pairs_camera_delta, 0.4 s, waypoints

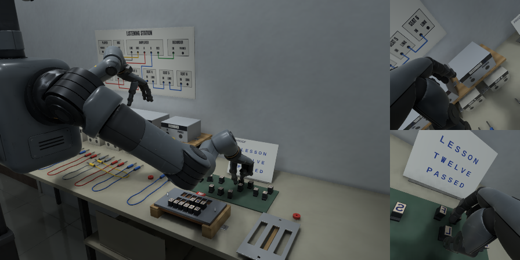R 182 199 1136, 1 95 31, 80 -20 57, 14, tips 16 25 124, 25 68 125, 6 44 75, -13 40 67. L -245 -128 1240, 1 95 31, -61 25 -75, 96, tips 17 13 122, 29 -106 123, 6 -107 125, -18 -107 121. Base. Camera 607, -1 -95 -31

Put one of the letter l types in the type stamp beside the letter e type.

R: position x=+8 y=+19 z=+6 rotation rx=+0.2 ry=+0.1 rz=-0.2 thumb thumb_x=+0 thumb_y=+0 thumb_z=+0 index index_x=+0 index_y=+0 index_z=+0 middle middle_x=+0 middle_y=+0 middle_z=+0 ring ring_x=+0 ring_y=+0 ring_z=+0 | L: position x=+0 y=+0 z=+0
